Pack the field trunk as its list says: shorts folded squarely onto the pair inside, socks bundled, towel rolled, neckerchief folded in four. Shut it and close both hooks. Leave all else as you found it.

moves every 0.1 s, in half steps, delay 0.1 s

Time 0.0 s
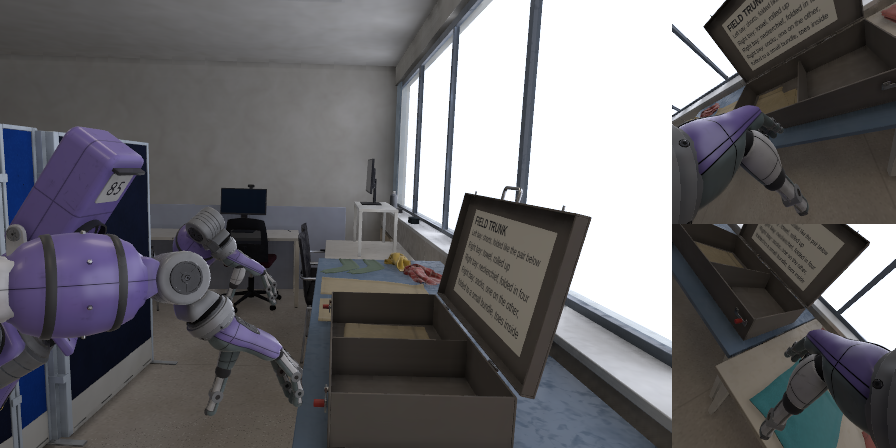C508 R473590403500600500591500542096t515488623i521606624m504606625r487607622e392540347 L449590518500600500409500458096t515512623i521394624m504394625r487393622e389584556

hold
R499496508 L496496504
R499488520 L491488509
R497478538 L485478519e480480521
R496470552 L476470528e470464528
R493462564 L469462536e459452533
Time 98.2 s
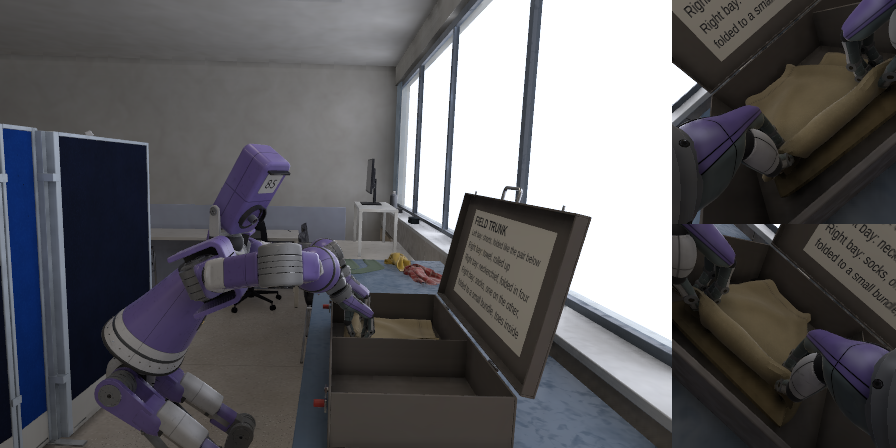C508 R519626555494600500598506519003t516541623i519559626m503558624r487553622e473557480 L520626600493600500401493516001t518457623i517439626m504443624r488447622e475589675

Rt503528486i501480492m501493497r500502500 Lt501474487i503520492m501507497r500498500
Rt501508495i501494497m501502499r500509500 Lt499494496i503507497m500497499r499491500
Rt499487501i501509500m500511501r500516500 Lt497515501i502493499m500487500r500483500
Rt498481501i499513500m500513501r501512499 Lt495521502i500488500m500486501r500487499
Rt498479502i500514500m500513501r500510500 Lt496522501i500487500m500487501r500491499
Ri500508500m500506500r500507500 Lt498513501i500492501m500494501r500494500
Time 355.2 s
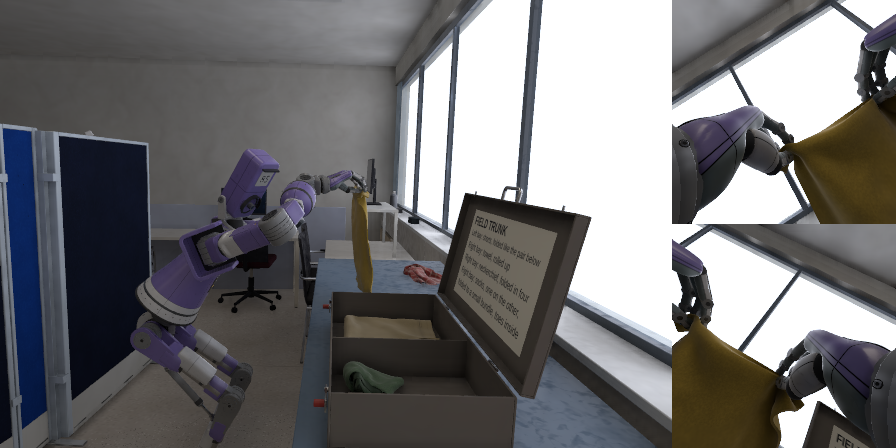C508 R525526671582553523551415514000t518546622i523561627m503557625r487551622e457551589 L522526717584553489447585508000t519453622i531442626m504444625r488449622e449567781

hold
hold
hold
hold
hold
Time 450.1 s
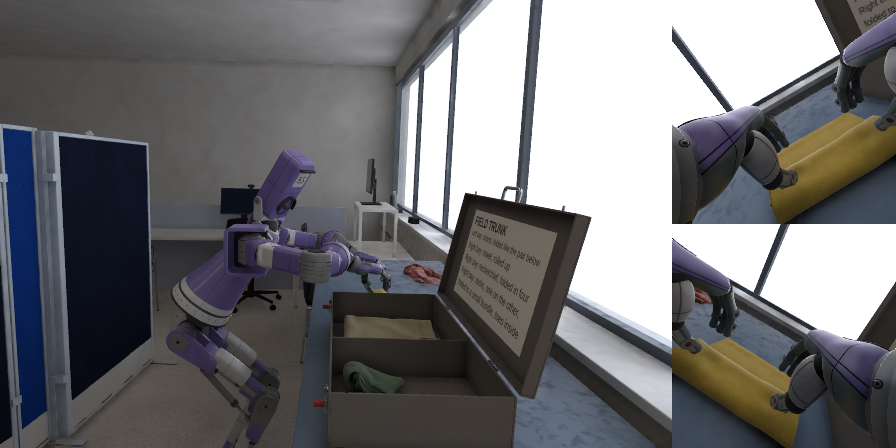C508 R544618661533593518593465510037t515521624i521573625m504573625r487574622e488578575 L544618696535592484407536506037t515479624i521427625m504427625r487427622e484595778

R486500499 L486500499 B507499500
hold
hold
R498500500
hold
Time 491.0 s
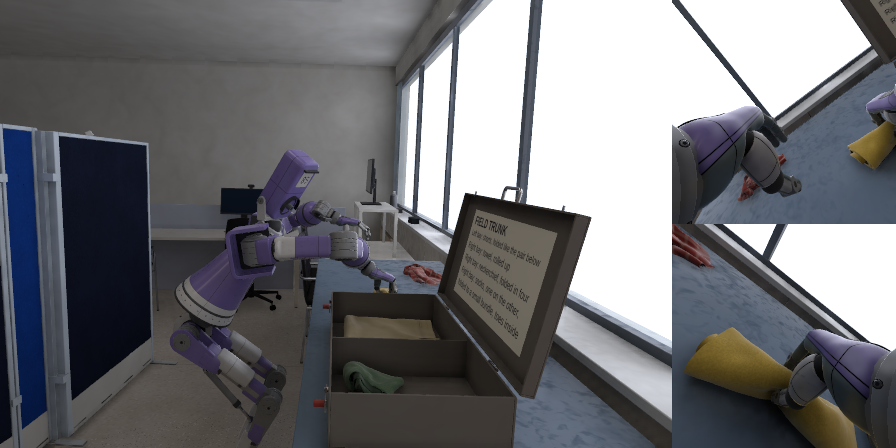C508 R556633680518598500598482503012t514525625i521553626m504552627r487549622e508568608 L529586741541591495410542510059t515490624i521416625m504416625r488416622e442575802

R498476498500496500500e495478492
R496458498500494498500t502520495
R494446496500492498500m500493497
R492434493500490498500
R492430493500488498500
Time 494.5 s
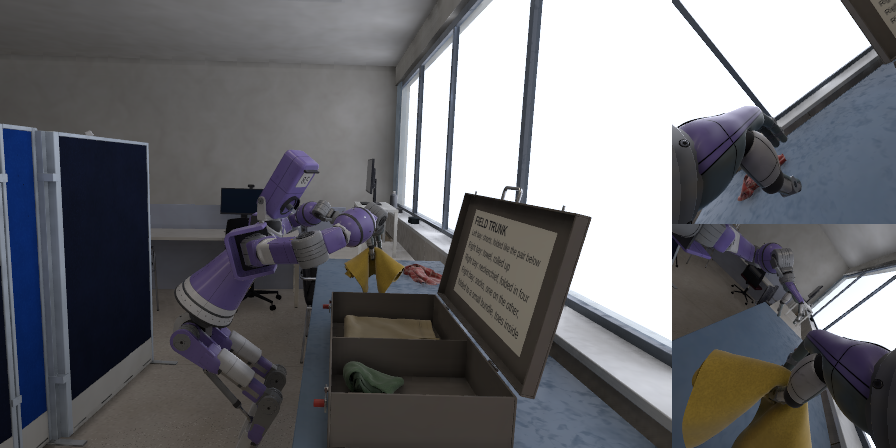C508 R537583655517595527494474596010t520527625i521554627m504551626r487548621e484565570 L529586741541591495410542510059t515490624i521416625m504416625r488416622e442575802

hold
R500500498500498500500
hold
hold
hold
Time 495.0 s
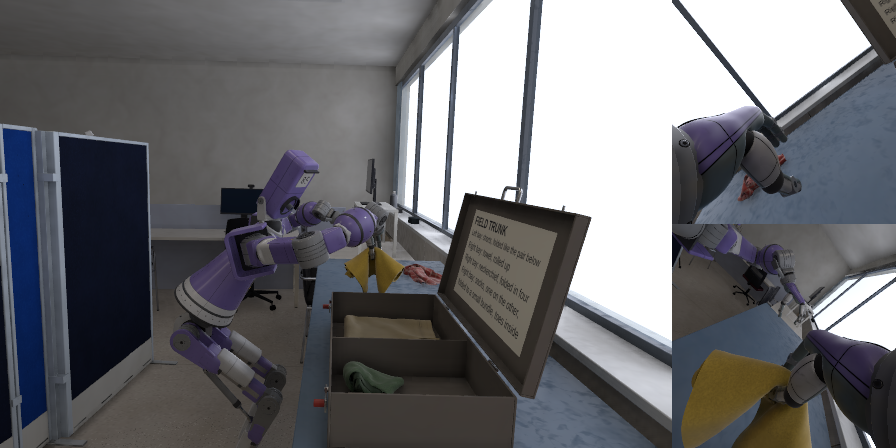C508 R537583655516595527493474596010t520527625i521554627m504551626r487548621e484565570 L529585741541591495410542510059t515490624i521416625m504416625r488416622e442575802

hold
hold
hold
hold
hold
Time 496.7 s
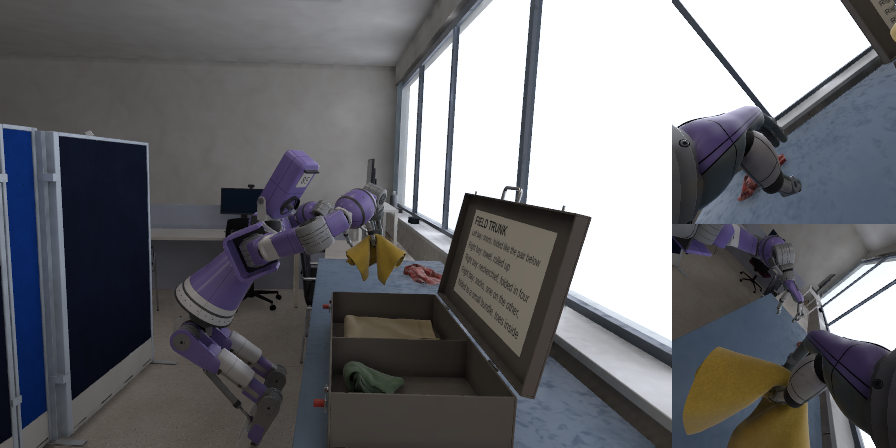C508 R538570655520597512495489599010t520527626i521554626m503551626r487547621e486555575 L529586741541591495410542510059t515490624i521416625m504416625r488416622e442576802

hold
hold
R500500500
hold
hold
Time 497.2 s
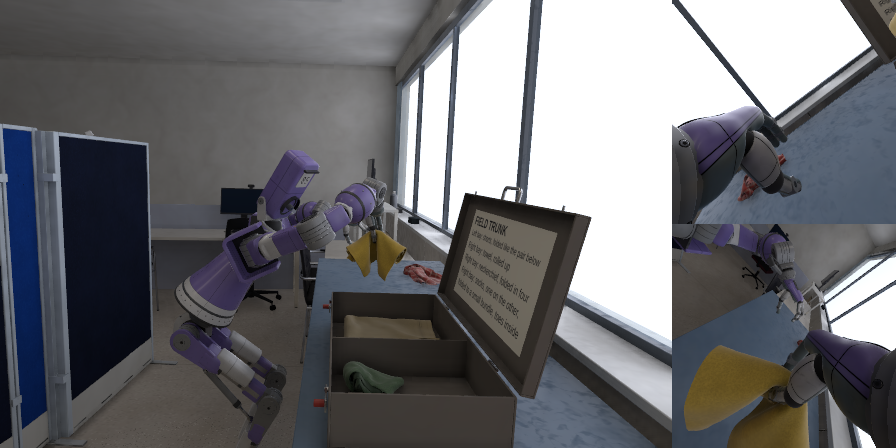C508 R538568655520597509495491600010t520527626i521553626m503550626r487547621e487552577 L529585741541591495410542510059t515490624i521416625m504416625r488415622e442575802

hold
hold
hold
hold
hold
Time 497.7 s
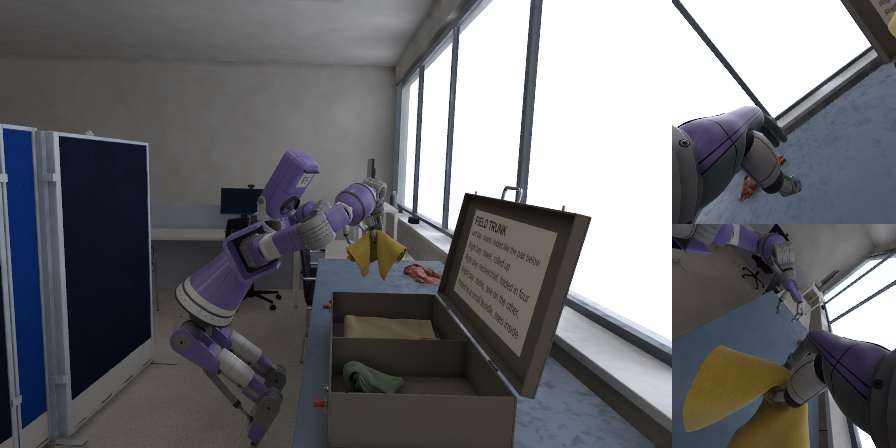C508 R538568655520597509495491600010t520527626i521553626m503550626r487547621e487552577 L529585741541591495410542510059t515490624i521416625m504416625r488415622e442575802

hold
hold
hold
hold
hold
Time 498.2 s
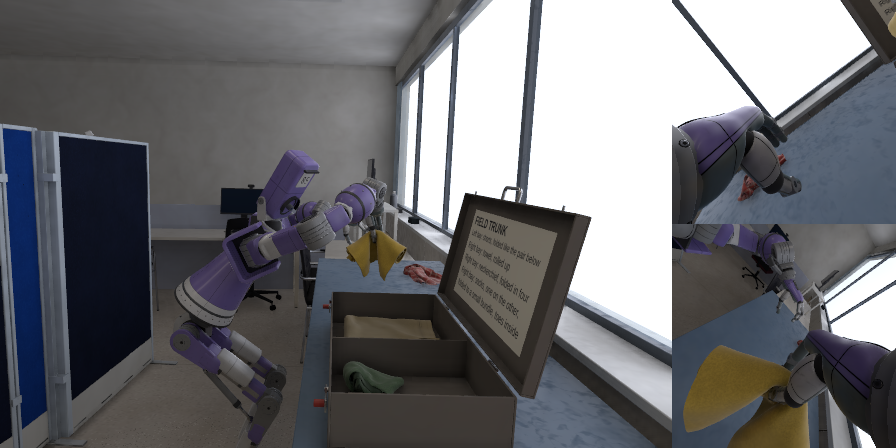C508 R538568655520597509495491600010t520527626i521553626m503550626r487547621e487552577 L529585741541591495410542510059t515490624i521416625m504416625r488415622e442575802

hold
hold
hold
hold
hold
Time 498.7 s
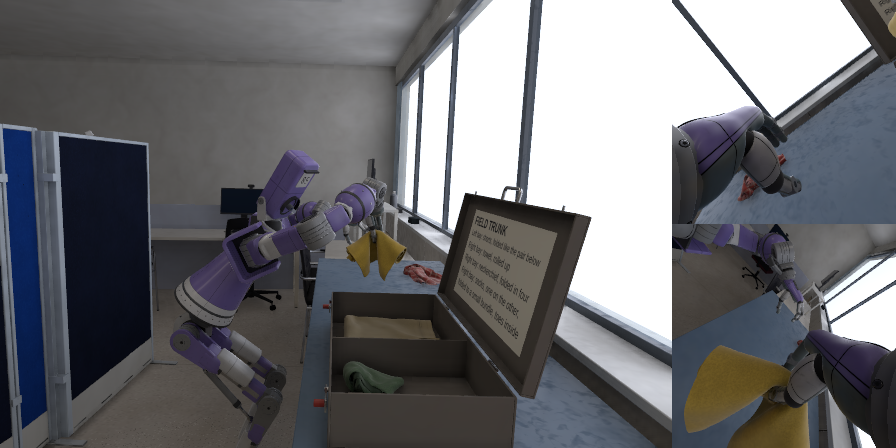C508 R538568655520597509495491600010t520527626i521553626m503550626r487547621e487552577 L529585741541591495410542510059t515490624i521416625m504416625r488415622e442575802

hold
B500499500
B500497500
B500494500
B500492500
B500490500
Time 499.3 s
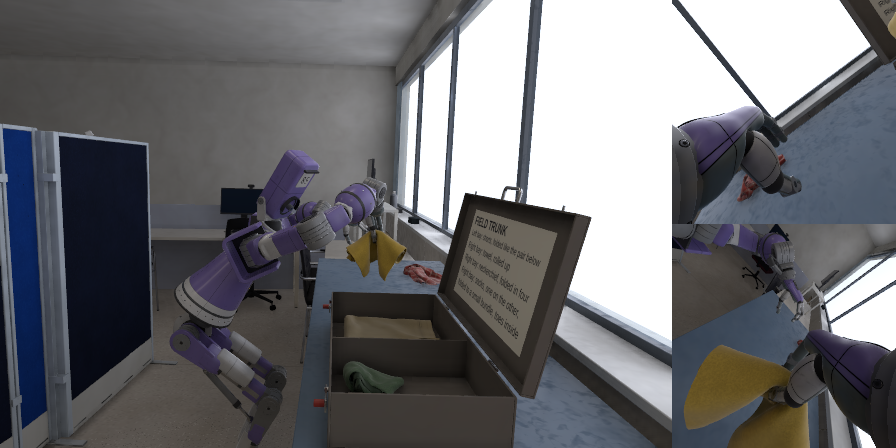C508 R538568654520597509495491600010t520527626i521553626m503550626r487547621e487552576 L529586740541591495410542510059t515490624i521416625m504416625r488415622e442575801

B500488500
B500486500
B500484500
B500481500
B500480501
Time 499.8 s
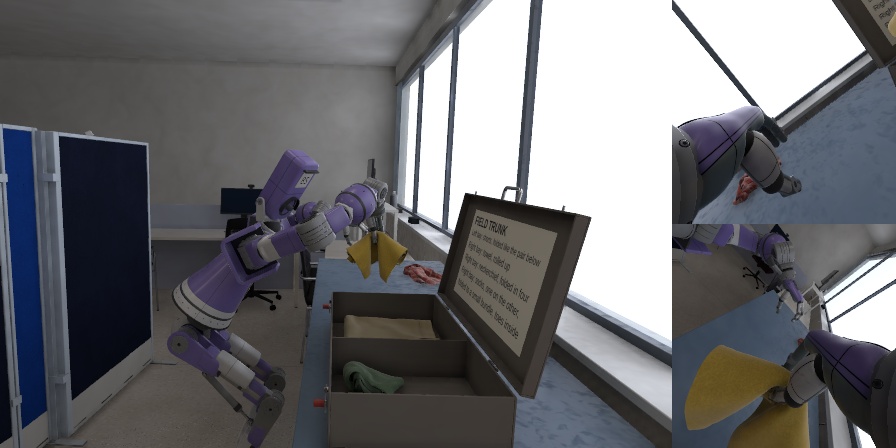C508 R538568647520597509495491600010t520527626i521553626m503550626r487547621e487552569 L529586733541591495410542510059t515490624i521416625m504416625r488415622e442575794

B500478501
B500476500
B500474500
B500472500
B500471500
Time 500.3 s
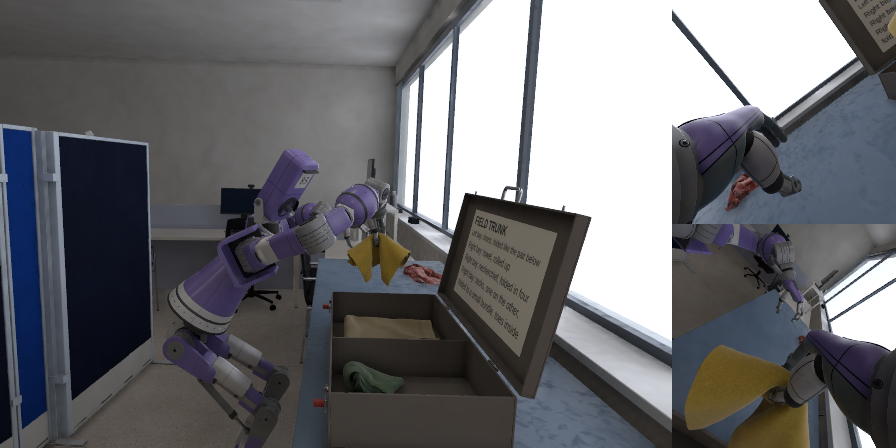C508 R538568635520597509495491600010t520527626i521553626m503550626r487547621e488552557 L529586721541591495410542510059t515490624i521416625m504416625r488416622e442575782

B500470500
B500469501
B500467501
B500465501
B500464500
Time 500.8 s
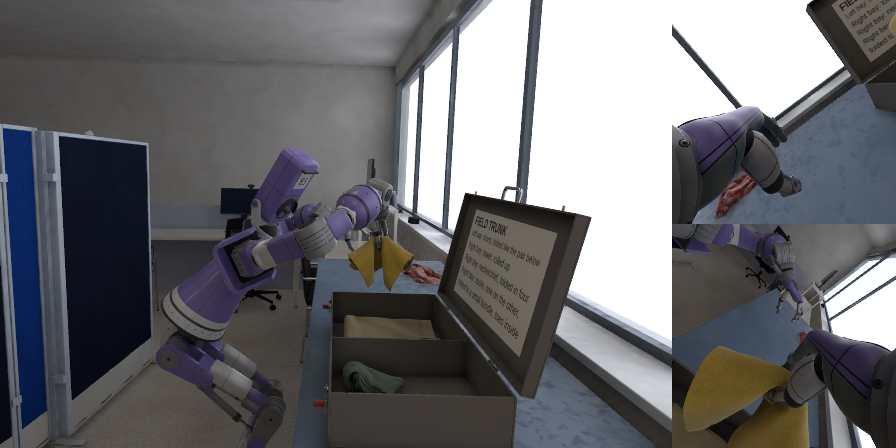C508 R539568619520597509495491600010t520527626i521553626m503550626r487547621e488552541 L529586705541591495410542510059t515490624i521416625m504416625r488416622e442575766

B500463500
B500462500
B500461501
B501460501
B501460500
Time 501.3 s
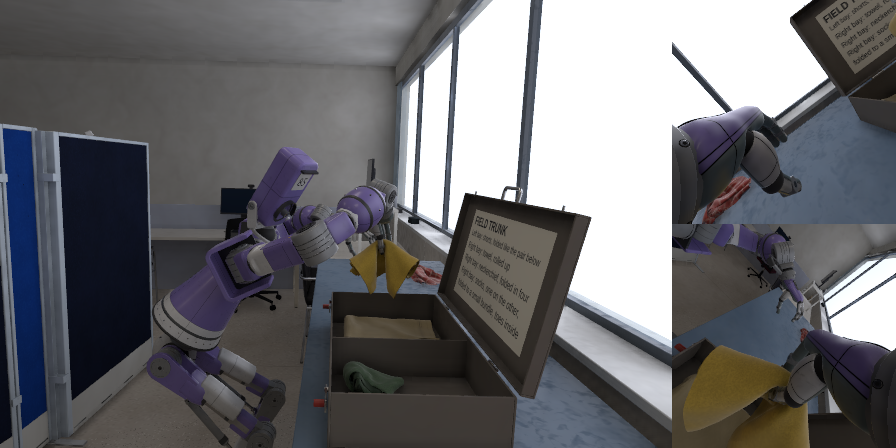C508 R539568599520597509495491599010t520527626i521553626m503550626r487547621e489552521 L530586685541591495410542510059t515490624i521416625m504416625r488416622e443575746

B500459500
B500459501
B500458501
B500457500
R500500498 B500458500
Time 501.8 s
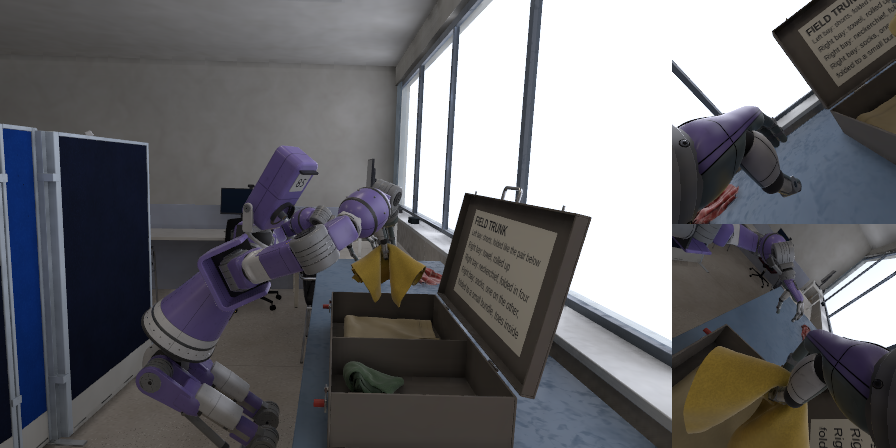C508 R540568578520597510494491599010t520527626i521553626m503550626r487547621e490552500 L530585664541591495410542509059t515490624i521416625m504416625r488416622e443575725

B500458501
B500458501
B500458500
B500460500
B500460501
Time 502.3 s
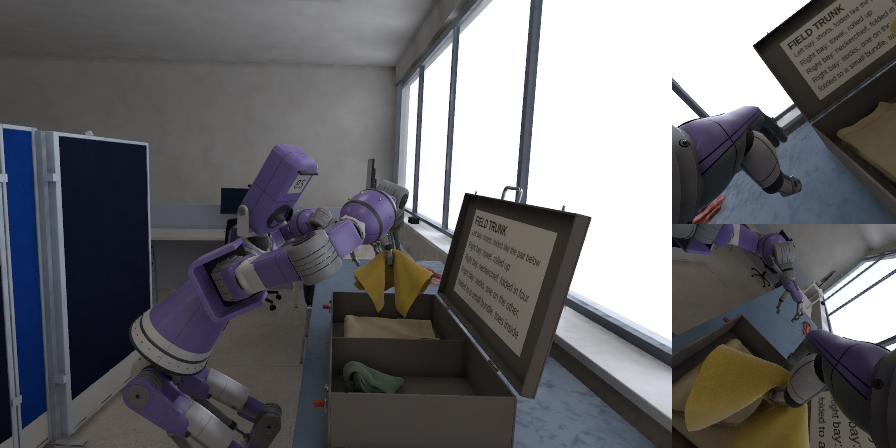C508 R541568556520597510494491599010t520527626i521553626m503550626r487547621e491552478 L531585642541591496410542509059t515490624i521416625m504416625r488415622e444575703

B500461501
B500461500
B500461500
B500463501
B500464501
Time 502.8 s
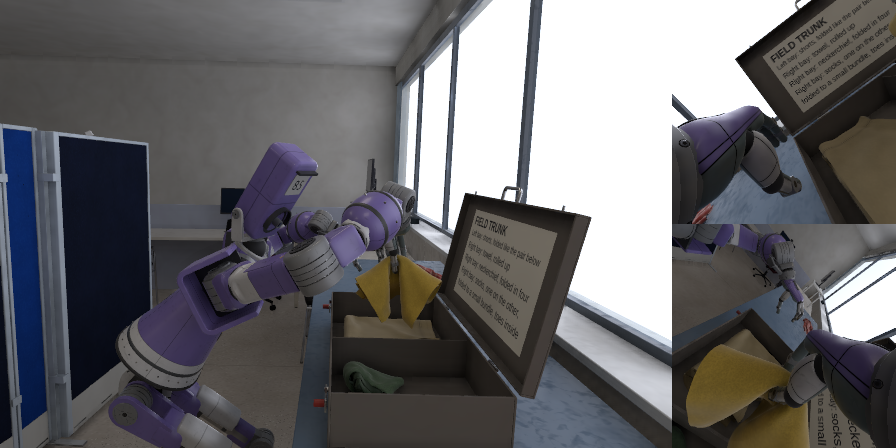C508 R542568535520597510494491599010t520527626i521553626m503550626r487547621e492552457 L532585621541591496410542509059t515490624i521416625m504416625r488416622e444575682

B500466500
B500467500
B500468500
B500469501
B500471501
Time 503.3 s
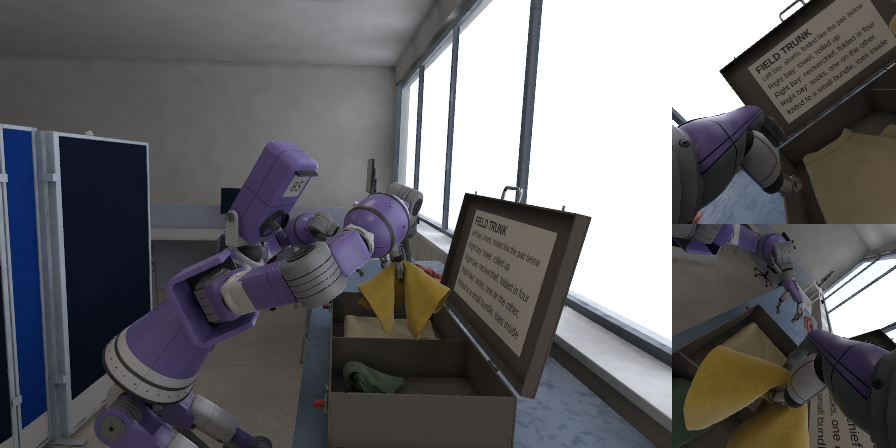C508 R542568517520597510494491599010t520527626i521553626m503550626r487547621e492552439 L532585603541591496410542509059t515490624i521416625m504416625r488416622e445575664

B500473500
B500474500
B500476500
B500478500
B500481500
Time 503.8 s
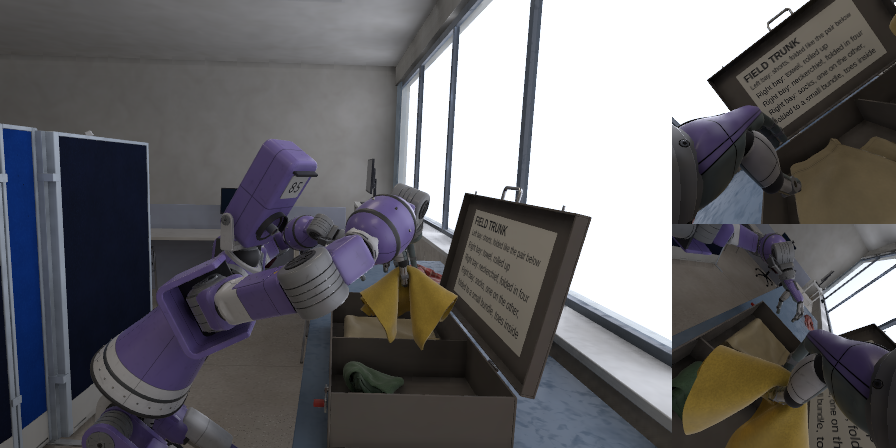C508 R543568503520597510494491599010t520527626i521553626m503550626r487547621e493552425 L533585589541591496410542509059t515490624i521416625m504416625r488416622e445575650

B500483501
B500484501
B500486500
B500489500
B500491500
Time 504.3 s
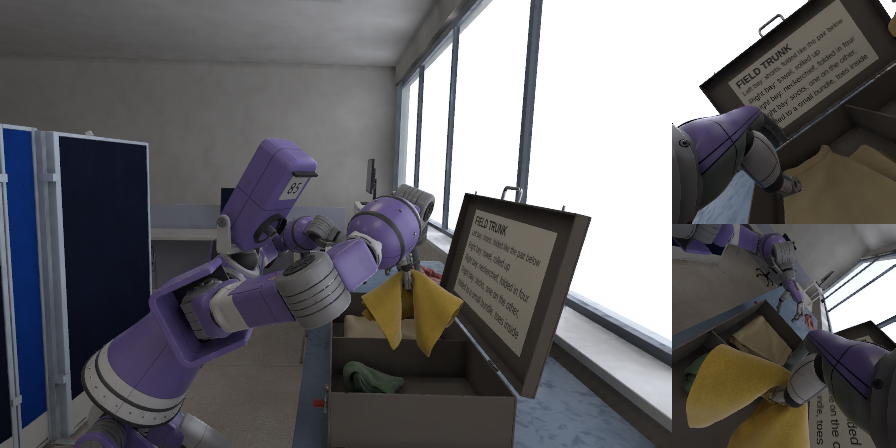C508 R543568494520597510494491599010t520527626i521553626m503550626r487547621e494552416 L533585580541591496410542509059t515490624i521416625m504416625r488415622e445575641

B500493500
B500495500
B500497500
hold
hold
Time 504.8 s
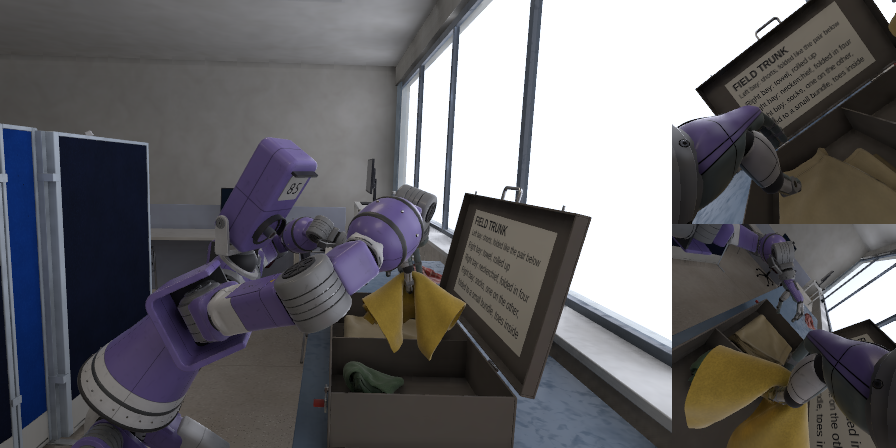C508 R543568491520597510494491599010t520527626i521553626m503550626r487547621e494552413 L533585577541591496410542509059t515490624i521416625m504416625r488415622e445575637

hold
hold
hold
hold
hold
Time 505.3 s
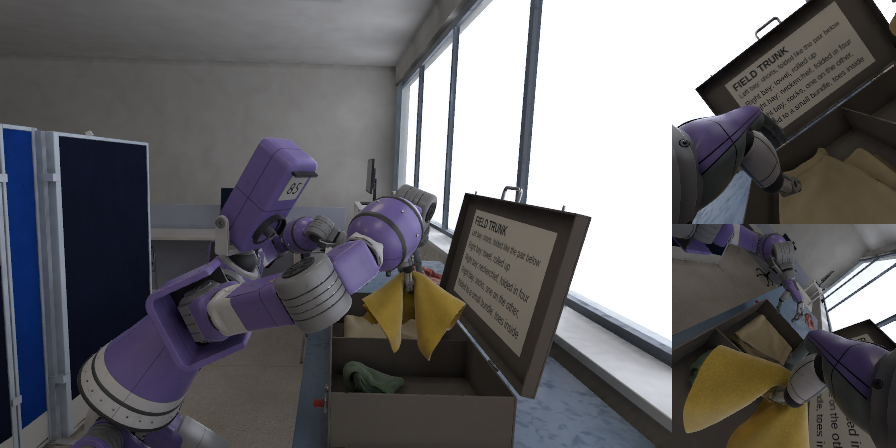C508 R543568491520597510494491599010t520527626i521553626m503550626r487547621e494552413 L533585577541591496410542509059t515490624i521416625m504416625r488415622e445575637

hold
hold
hold
hold
hold
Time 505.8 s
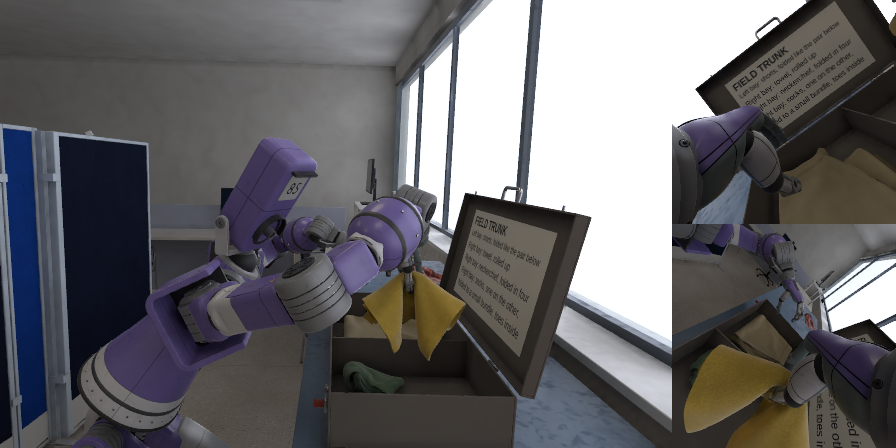C508 R543568491520597510494491599010t520527626i521553626m503550626r487547621e494552413 L533585577541591496410542509059t515490624i521416625m504416625r488416622e445575637

hold
hold
hold
hold
hold
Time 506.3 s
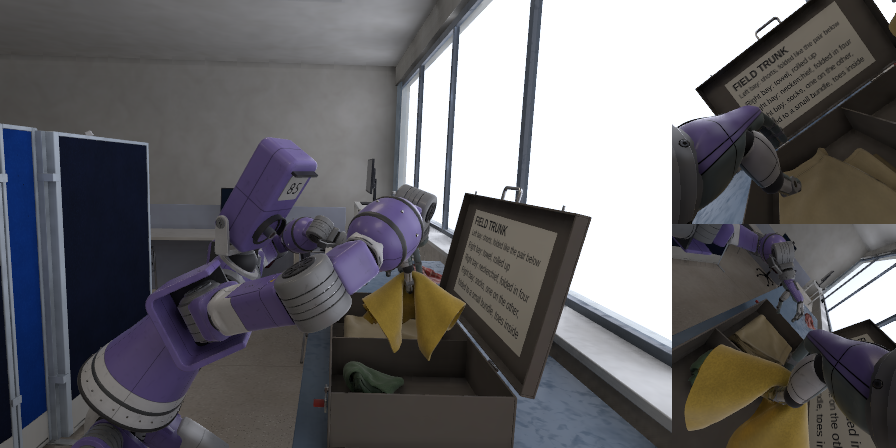C508 R543568491520597510494491599010t520527626i521553626m503550626r487547621e494552413 L533585577541591496410542509059t515490624i521416625m504416625r488415622e445575637

hold
hold
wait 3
R502508496
R503516492500500502500
R505526488502500504500
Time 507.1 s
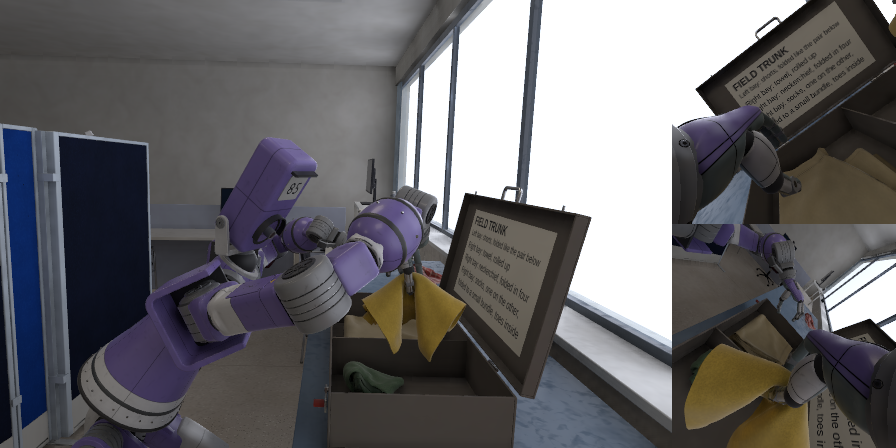C508 R544569490520597510494491599010t520527626i521553626m503550626r487547621e494552412 L533585577541591496410542509059t515490624i521416625m504416625r488416622e445575637

R505532486502500506500
R507540484501500508500
R507544482502500506500
R509546481504502506500
R507546480503500508500e495522488
